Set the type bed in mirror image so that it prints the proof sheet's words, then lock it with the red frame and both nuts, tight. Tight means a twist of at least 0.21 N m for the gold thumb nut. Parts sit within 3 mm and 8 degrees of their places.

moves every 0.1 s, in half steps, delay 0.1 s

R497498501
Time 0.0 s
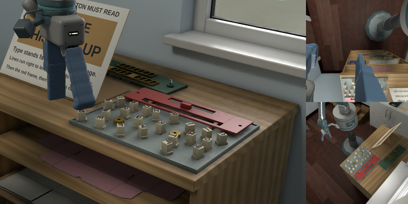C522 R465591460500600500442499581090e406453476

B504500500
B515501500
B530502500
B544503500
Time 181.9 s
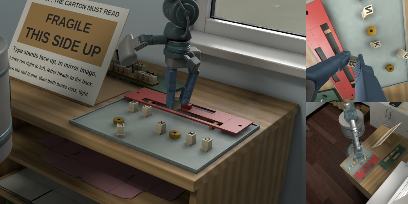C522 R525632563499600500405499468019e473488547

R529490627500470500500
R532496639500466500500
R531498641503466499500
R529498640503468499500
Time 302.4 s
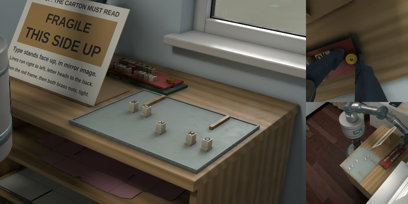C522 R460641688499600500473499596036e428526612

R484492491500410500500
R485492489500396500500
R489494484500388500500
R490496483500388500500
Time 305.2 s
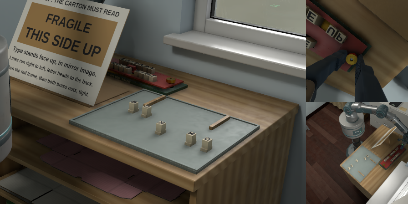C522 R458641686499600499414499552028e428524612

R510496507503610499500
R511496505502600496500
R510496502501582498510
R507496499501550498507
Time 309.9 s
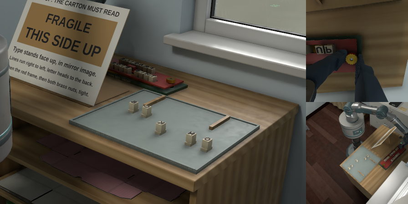C522 R459641688500600500450499586029e428525612

R503496499500532500500
R504496500500540500500
R503496497500538500510
R502496496501524498507
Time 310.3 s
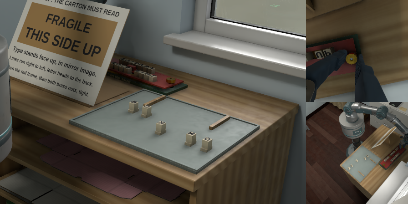C522 R460641688499600500471499596028e428526612

hold
hold
R497496497500494500500
R493494497500466500500
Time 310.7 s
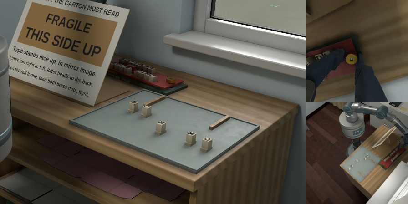C522 R460641688500600501472499596036e428525612

R489490495500434500500
R486490492500402500500
R487494485498386499500
R488502482498378499500
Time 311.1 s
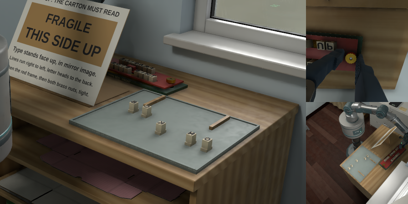C522 R457640687500600500424500564036e427523612

R493504482499378502500
R499502482499390502500
R505498485500410500483
R503496488500446500500
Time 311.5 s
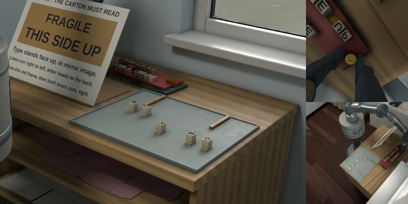C522 R457641684500600500400500494036e427520612

hold
hold
hold
hold
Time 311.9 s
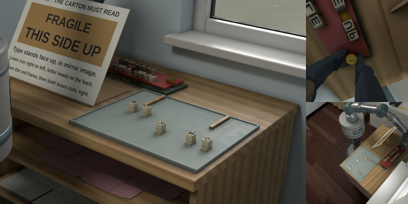C522 R457641684499600500401499484028e428520612

R498496499498518499500
R497496501498536499500
R498496504501546498500
R498496504503544499500
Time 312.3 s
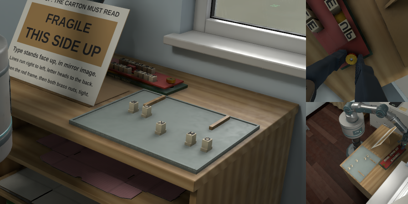C522 R457641684499600499400499503029e427521612

R500496500503530499500
hold
R499496497
hold
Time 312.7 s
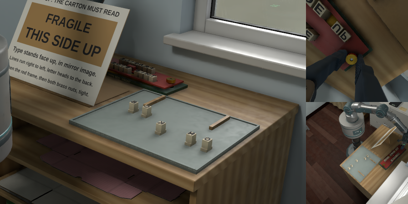C522 R457641685499600500401499516028e428521612

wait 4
R499496497500500500510
R499496497500500500507
hold
hold
R499492497
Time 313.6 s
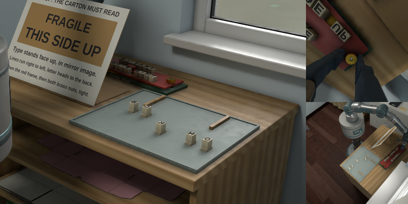C522 R457641685499600500401499516035e427521612

R497484497
R495472496
R497464497
R499456497500500500525
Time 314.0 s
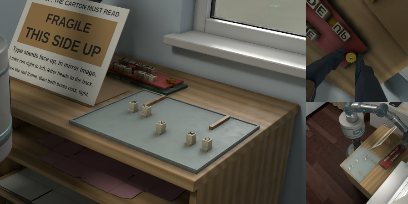C522 R456636685499600500401499516035e427518611

R500450496
R500434496
R502412496
R502406496
